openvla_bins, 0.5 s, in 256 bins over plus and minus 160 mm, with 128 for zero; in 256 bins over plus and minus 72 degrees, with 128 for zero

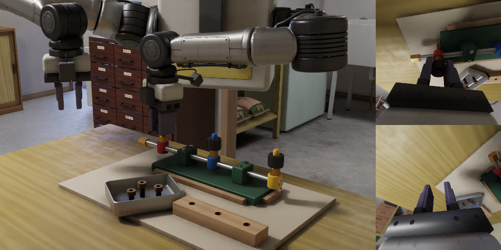R -256 -49 1053, 0 96 29, 97 -7 21, 26. L -56 4 1080, -1 96 29, 52 25 -82, 27. Base. Camera 417, 0 -96 -29

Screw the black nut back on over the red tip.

128 128 128 128 128 128 72 128 128 129 128 199 150 115 128 128 128
